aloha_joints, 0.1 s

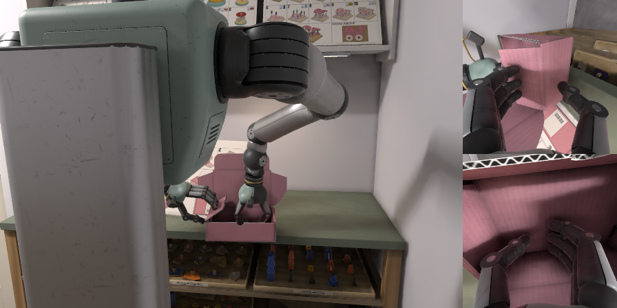R joints 77 21 -106 74 -59 -9 45, 593 -108 22, 12 7 -99, -13 99 6, 27, tips 0 -24 145, 23 22 146, 0 21 147, -23 21 147. L joints 54 44 -86 92 -25 9 37, 545 31 75, 20 -79 -58, 7 60 -80, 57, tips 0 38 145, 23 -39 147, 0 -37 146, -23 -37 146. Torso joints 861. Base. Camera -551 -300 508, 95 21 -21, 21 -98 -2
[0.951, 0.771, -1.508, 1.609, -0.432, 0.158, 0.651, 0.45, 0.000, 0.038, 0.145, 0.023, -0.039, 0.147, 0.000, -0.037, 0.146, -0.023, -0.037, 0.146, 1.349, 0.373, -1.854, 1.294, -1.033, -0.149, 0.791, 0.21, 0.000, -0.024, 0.145, 0.023, 0.022, 0.146, 0.000, 0.021, 0.147, -0.023, 0.021, 0.147, 0.861, 0.000, 0.000, 0.000]

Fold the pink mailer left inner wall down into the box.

[0.952, 0.768, -1.508, 1.611, -0.434, 0.148, 0.656, 0.46, 0.000, 0.039, 0.145, 0.023, -0.041, 0.147, 0.000, -0.036, 0.146, -0.023, -0.036, 0.146, 1.333, 0.375, -1.861, 1.283, -1.012, -0.147, 0.777, 0.26, 0.000, -0.030, 0.147, 0.023, 0.024, 0.147, 0.000, 0.021, 0.147, -0.023, 0.021, 0.147, 0.860, 0.000, 0.000, 0.000]
